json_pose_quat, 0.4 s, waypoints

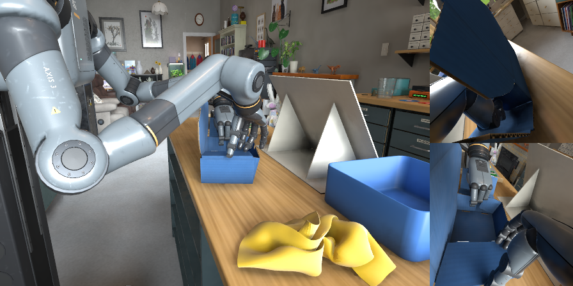R 496 -109 890, -15 17 -97, 75 66 0, 59, tips 12 -15 121, 25 62 125, 6 59 122, -18 111 119. L 503 81 841, -1 -9 -100, 6 99 -9, 0, tips 16 -44 105, 25 -58 108, 6 -45 63, -14 -43 56. Base. Camera 250 -754 1096, 25 93 -27, 96 -27 -1
{"right": {"position": [0.496, -0.109, 0.890], "rotation": [0.104, -0.409, -0.906, -0.045], "gripper": 0.059, "thumb": [0.012, -0.015, 0.121], "index": [0.025, 0.062, 0.125], "middle": [0.006, 0.059, 0.122], "ring": [-0.018, 0.111, 0.119]}, "left": {"position": [0.503, 0.081, 0.841], "rotation": [0.003, -0.031, -0.998, 0.045], "gripper": 0.000, "thumb": [0.016, -0.044, 0.105], "index": [0.025, -0.058, 0.108], "middle": [0.006, -0.045, 0.063], "ring": [-0.014, -0.043, 0.056]}, "base": [0.000, 0.000, 0.000]}

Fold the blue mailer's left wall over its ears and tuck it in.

{"right": {"position": [0.497, -0.112, 0.884], "rotation": [0.116, -0.308, -0.944, -0.014], "gripper": 0.054, "thumb": [0.014, -0.007, 0.122], "middle": [0.006, 0.063, 0.124], "ring": [-0.019, 0.111, 0.119]}, "left": {"position": [0.503, 0.082, 0.838], "rotation": [0.005, -0.032, -0.999, 0.044], "thumb": [0.024, -0.064, 0.090], "index": [0.024, -0.038, 0.095], "ring": [-0.013, -0.043, 0.057]}}
